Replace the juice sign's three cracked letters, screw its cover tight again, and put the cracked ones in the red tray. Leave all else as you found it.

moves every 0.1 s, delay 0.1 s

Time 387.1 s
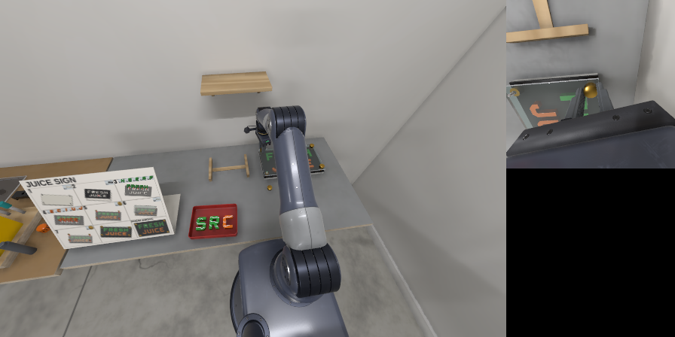C552 R510673415500600500487500599025e520573342 E492552

R501501500501549500500
R501501500500549500500
R500501500500549500500
R500501500501549500500
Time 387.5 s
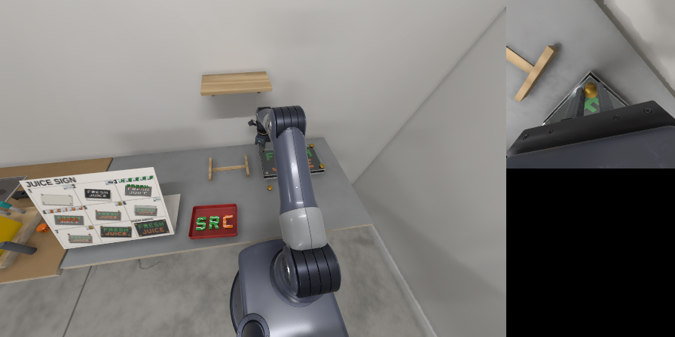C552 R510673415500600500557500582025e520573342 E492552

R500501500501549500500
R500501500500546500514
R501501500500529500507
R501501499501507500500
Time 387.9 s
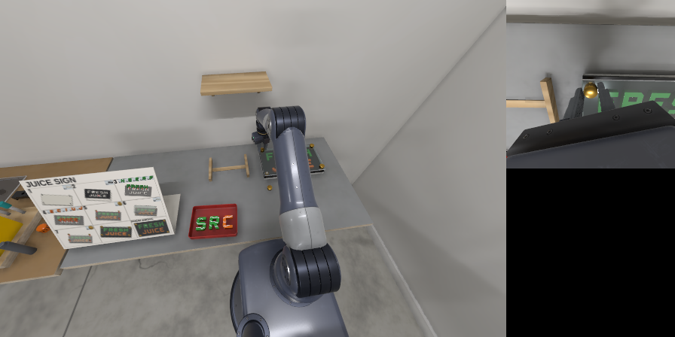C552 R510673415500600499594500535032e520573342 E492552

R500499499501479500500
R500498499500456499500
R501499499500447499500
R501500499500445500500
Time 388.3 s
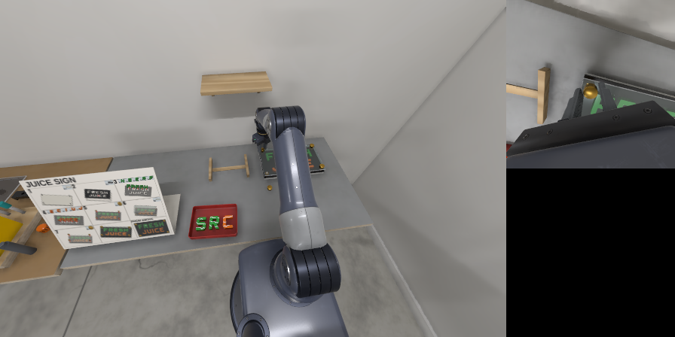C552 R510673415501600500563499578032e519573342 E492552

R501499499500445500500
R500499499500445500500
R500499499500445500500
R500500499499445500500
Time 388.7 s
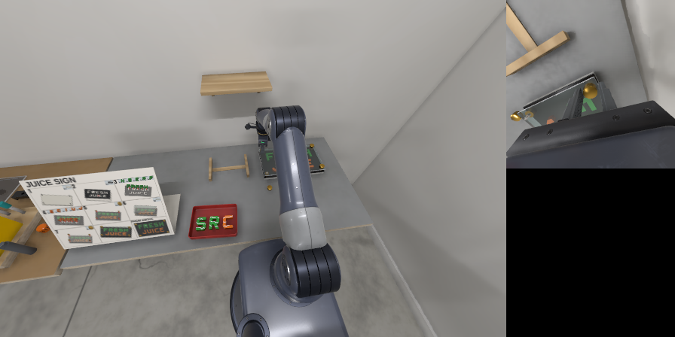C552 R510673415500600501485499599032e520572342 E492552

R501499499499444500500
R501499499500445500500
R501499499500445500500
R500500499500445499500
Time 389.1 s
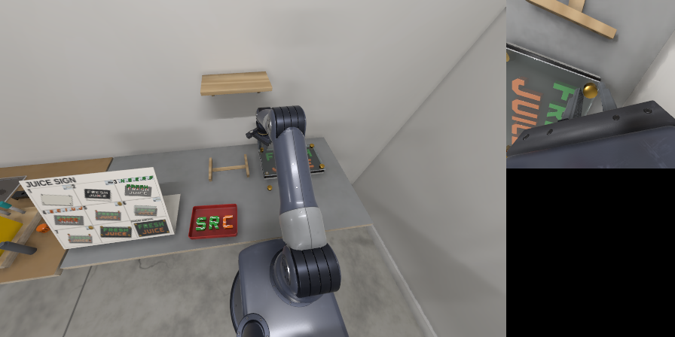C552 R510673414500600500416500554032e520573342 E492552

R500500499500445500500
R500499499500445500500
R501499499500445500500
R501499499500445499500
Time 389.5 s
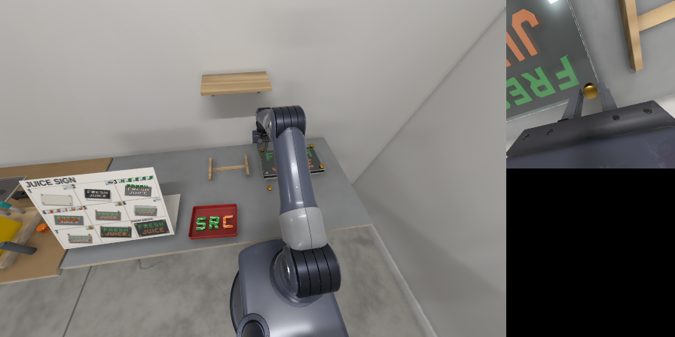C552 R509673415500600500403500475032e520573342 E492552

R501499499500445499500
R500499499500445500500
R500499499499445500500
R501499500500445500500
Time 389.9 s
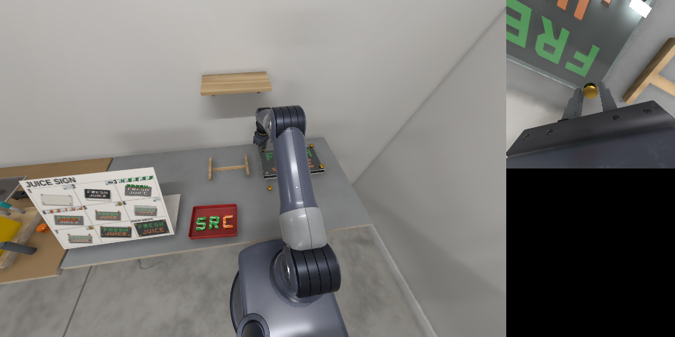C552 R510673414500600500455500411032e520573342 E492552

R501500500500445500500
R501499499500445499500
R500499499500445499500
R500499499500446500500
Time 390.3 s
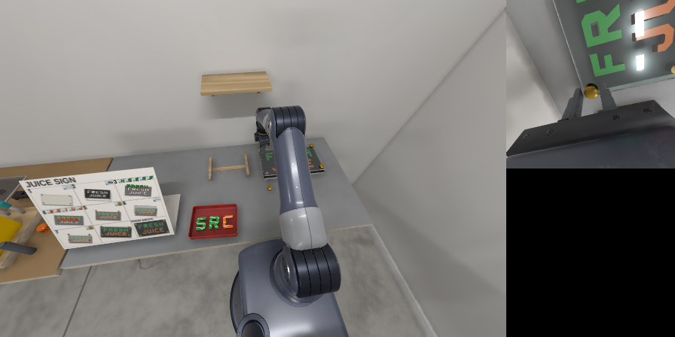C552 R512677418500600500536500407032e522577345 E492552

R500499499500445500500
R501499499500445500500
R501499499500445500500
R501500499500449500500
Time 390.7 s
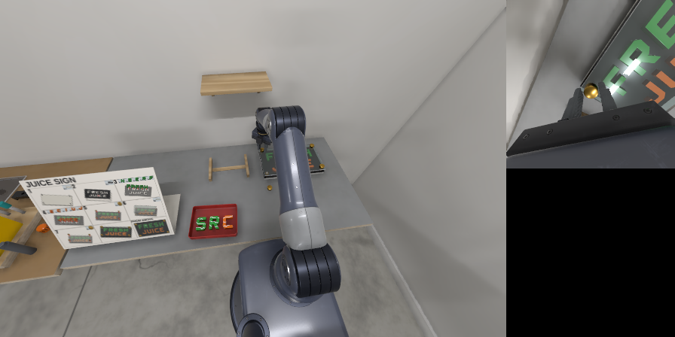C552 R510673415500600500593500464032e520573342 E492552

R500500499500468500500
R500499499500489500500
R500499499500498500500
R501499499500500500486
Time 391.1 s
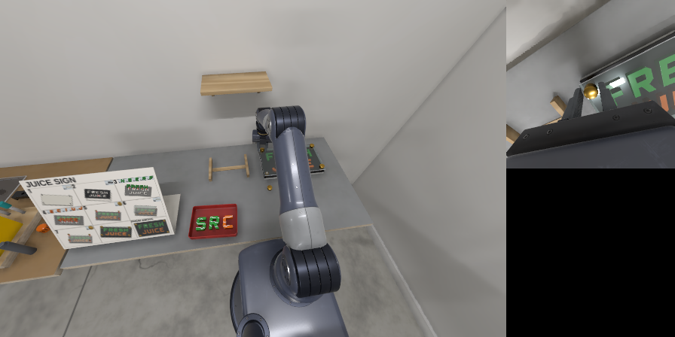C552 R510673415500600500600500492032e520573342 E492552

hold
hold
hold
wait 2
R500499499500523500490
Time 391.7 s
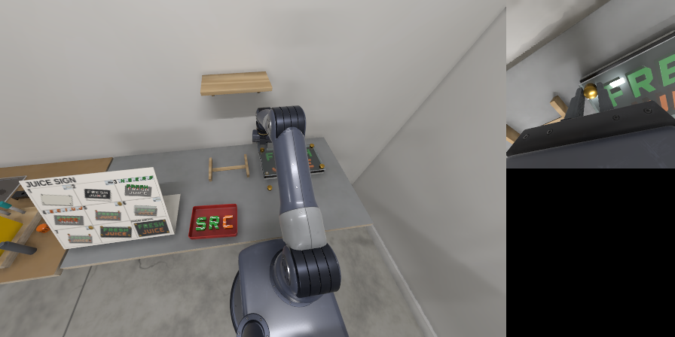C552 R510673415500600500600500492025e520573342 E492552

R500499499500547500500
R500499499501554500500
R500499499501555500500
R500499500500555500500
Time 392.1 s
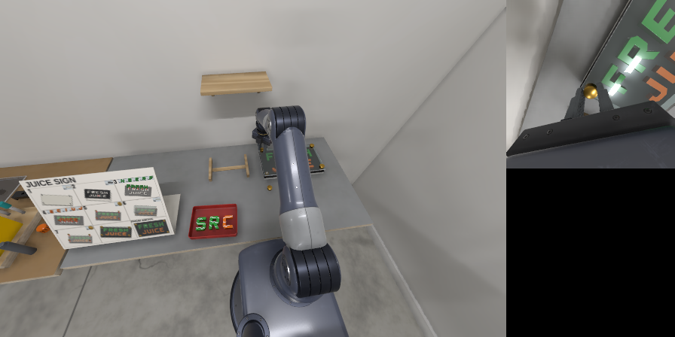C552 R512678417501600500567500426025e522577345 E492552

R500499500500556501500
R500499500501554501500
R500499500501555500500
R500499500501556500500
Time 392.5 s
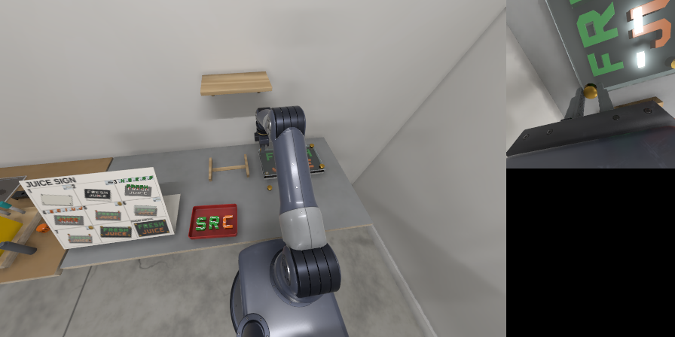C552 R512678417501600500490500401025e522577345 E492552

R500499500501556501500
R500499500501555501500
R500499500501555500500
R500499500501556500500
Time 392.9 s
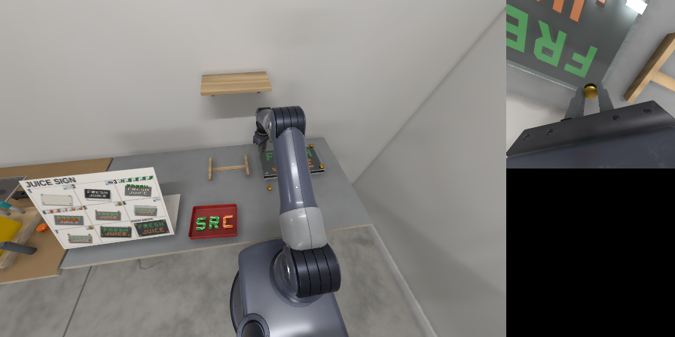C552 R512678417500600499419500441025e522577345 E492552

R500499500501555500500
R500499500501554500500
R500499500501556500500
R500499500501555500500
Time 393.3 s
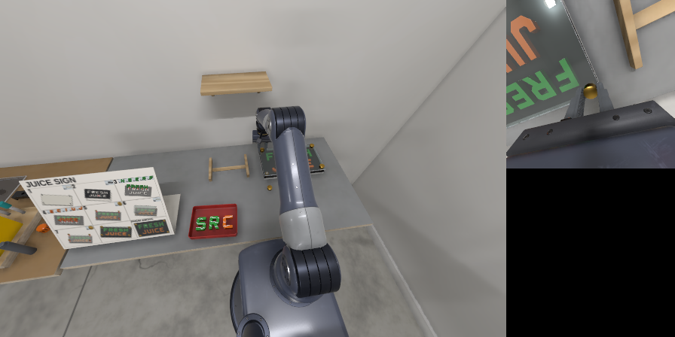C552 R512678417500600499402500521025e522577345 E492552

R501499500501555499500
R501499500501555499500
R501499500501556500500
R501499500501555500500
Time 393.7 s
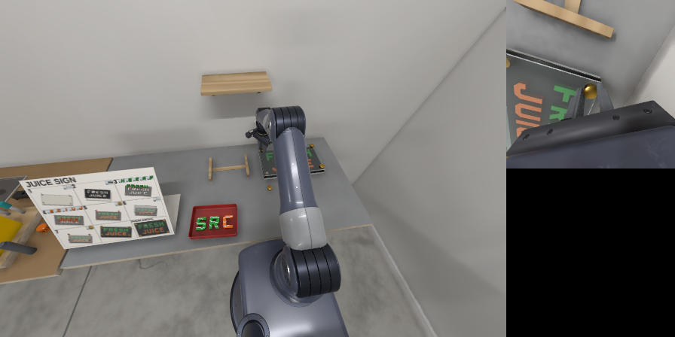C552 R510673414500600500451500587025e520573342 E492552

R501499500501555500500
R501499500501555500500
R501499500501555500500
R501499500501555500500
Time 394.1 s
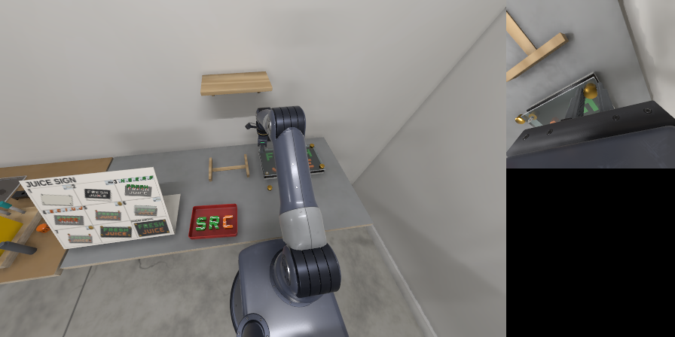C552 R510674414500600500532500595025e520573342 E492552

R501499500501555500500
R501499500501555500500
R501499500501551500514
R501499500501532500507
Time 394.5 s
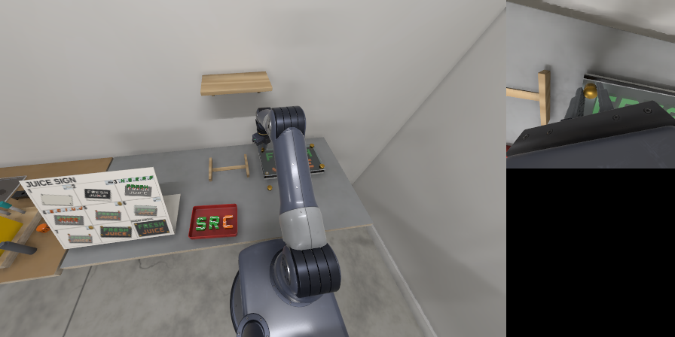C552 R510674415500600500591500543027e520573342 E492552

hold
hold
R500499498500496499500
R500499498500477499500
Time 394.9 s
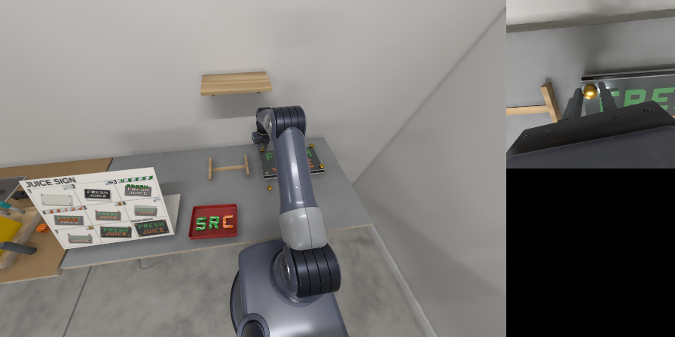C552 R510673415500600500594500535032e520573342 E492552

R500500499500456500500
R501500499500446500500
R501499499500444500500
R500499499500445500500
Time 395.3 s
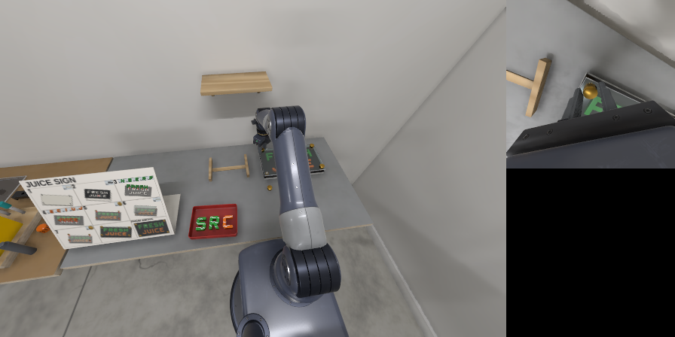C552 R510673415500600501545499589032e520573342 E492552

R500499499499445500500
R500499499499445499500
R501499499500445500500
R501499499500445500500
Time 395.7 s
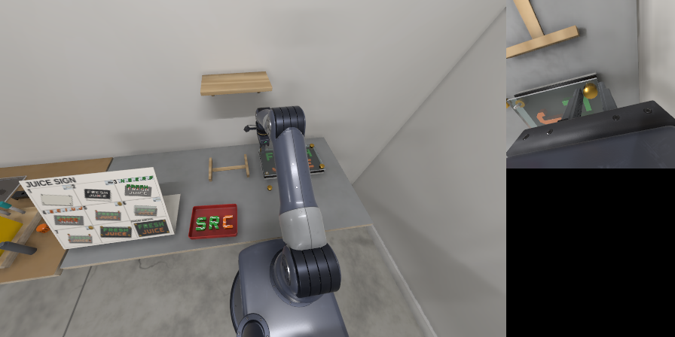C552 R509673414500600500464500593032e519573342 E492552

R501499499500446500500
R500500499500445500500
R500500499500445500500
R501499499500446500500
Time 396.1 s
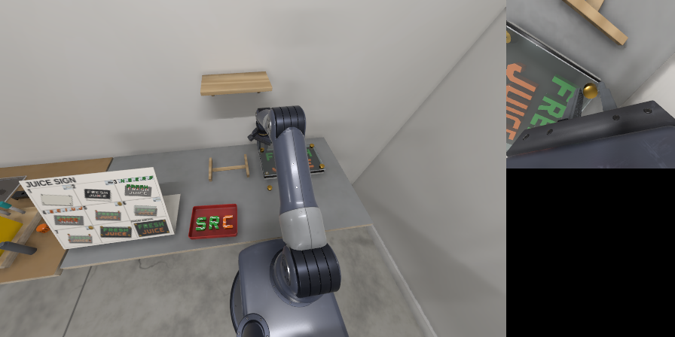C552 R510674415500600500407500536032e520573342 E492552

R501499499500445499500
R501499500500444499500
R500499500499444500500
R500499499499445500500
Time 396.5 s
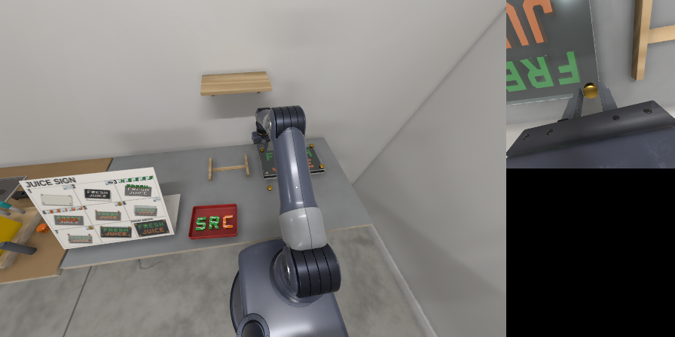C552 R510673415500600500411500455032e520573342 E492552

R500499499500445500500
R500499499500445500500
R501499499500446500500
R501499499500445500500
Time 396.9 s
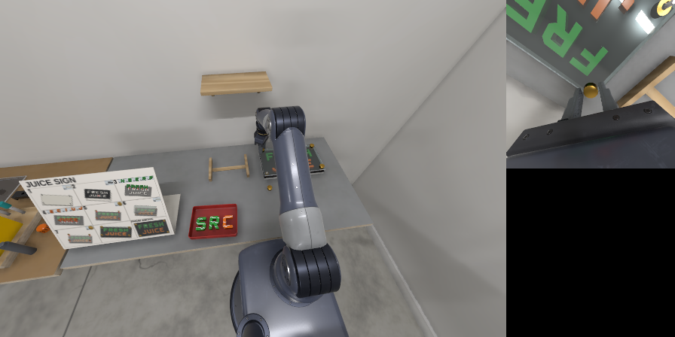C552 R510673415500600500474500404032e520573342 E492552

R501499499500445500500
R500499499500445499500
R500500499500445500500
R500499499500445500500
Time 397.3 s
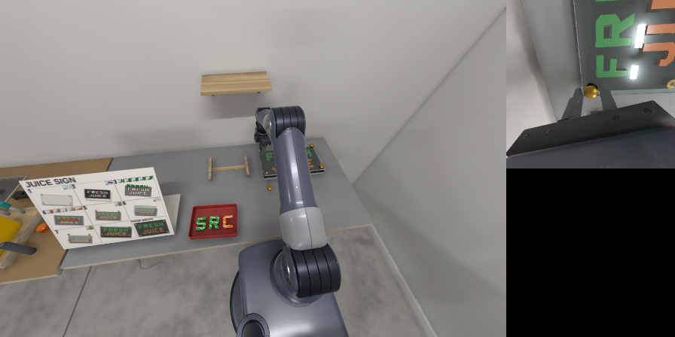C552 R512678418500600500555500416032e522577345 E492552

R501499499500445500500
R501499499500444500500
R501500499500449500500
R501499500500468500500
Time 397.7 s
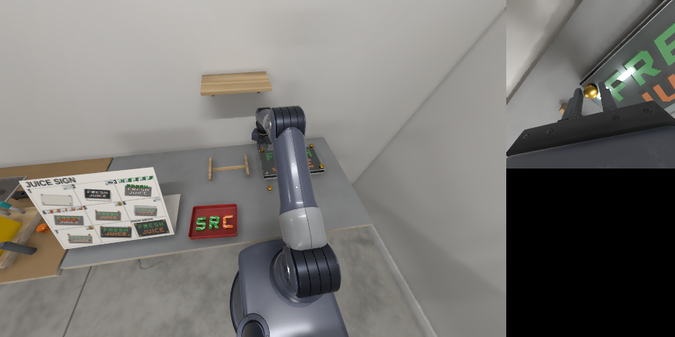C552 R510674415500600500598500482032e520573342 E492552

R500499499500489500500
hold
R500499499501500500486
hold
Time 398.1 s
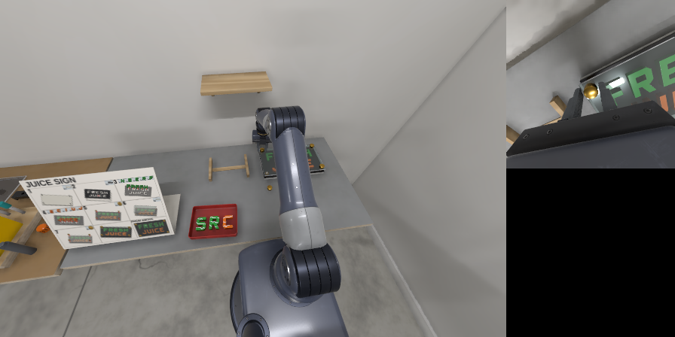C552 R510673415500600500600500492027e519573342 E492552

R501499499500501500500
hold
hold
hold
R500499499500523500490
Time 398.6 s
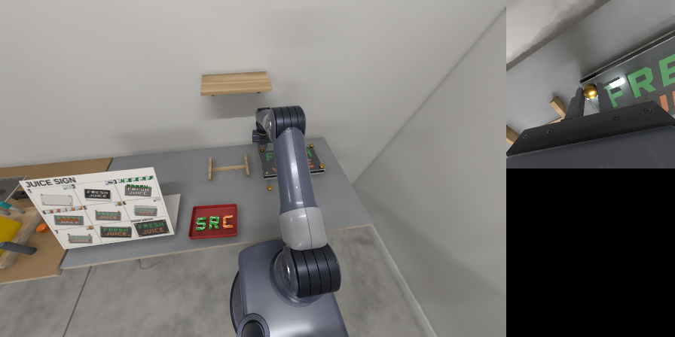C552 R510674415500600500600500491025e519573342 E492552

R500499499500546500500
R500499499500555501500
R500499499501555501500
R500499499501554500500
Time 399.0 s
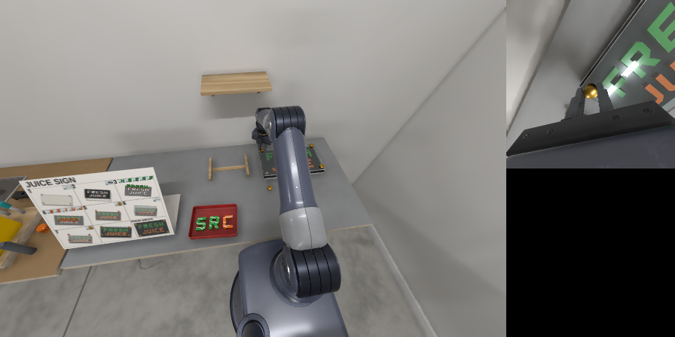C552 R512678417500600500574500432025e522577345 E492552

R500499500501555501500
R500499500501555501500
R500499500501555501500
R500499500501556501500
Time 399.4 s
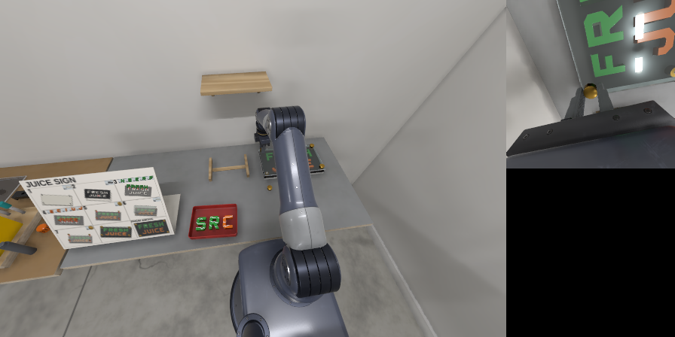C552 R512678417500600500500500400025e522577345 E492552

R500499500501556500500
R500499500501555500500
R500499500501554500500
R500499500501555500500
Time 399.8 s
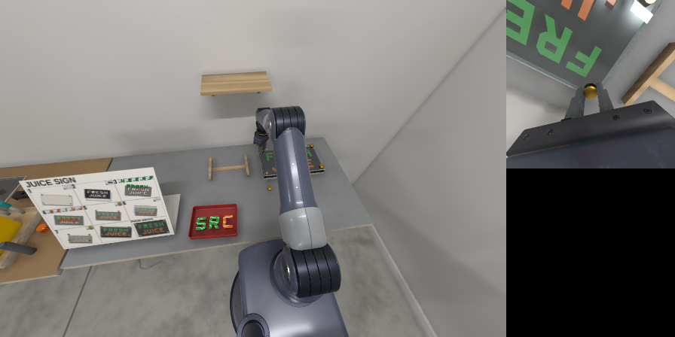C552 R512678417500600499425500434025e522577345 E492552

R500499500501555500500
R500499500501555500500
R500499500501555500500
R500499500501555500500
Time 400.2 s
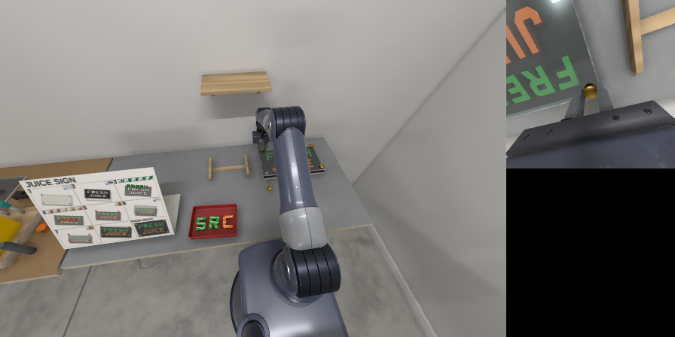C552 R512678417500600499401500511025e522577345 E492552

R500499500501555500500
R501499500501555500500
R501499500501555500500
R501499500501555500500
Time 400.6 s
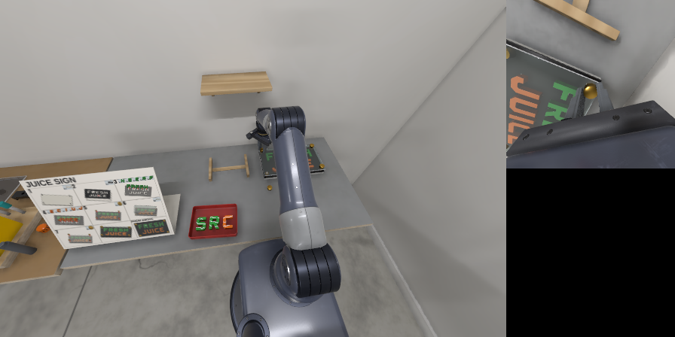C552 R509674414500600500442500581025e520573342 E492552

R501499500501555500500
R501499500501555500500
R501499500501555500500
R501499500501555500500
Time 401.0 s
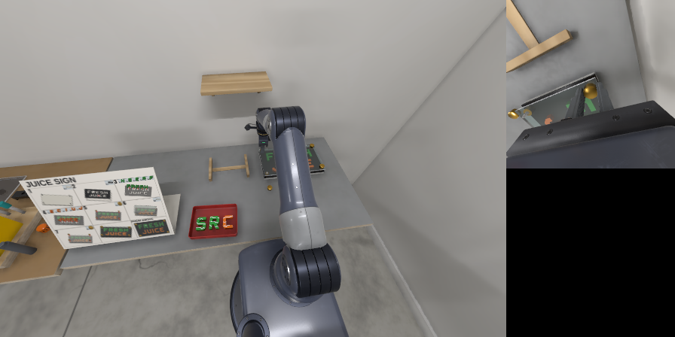C552 R510674414500600499522501598025e520573342 E492552

R501499500501555500500
R501499500501555499500
R501499500501551499514
R501499500501532500507
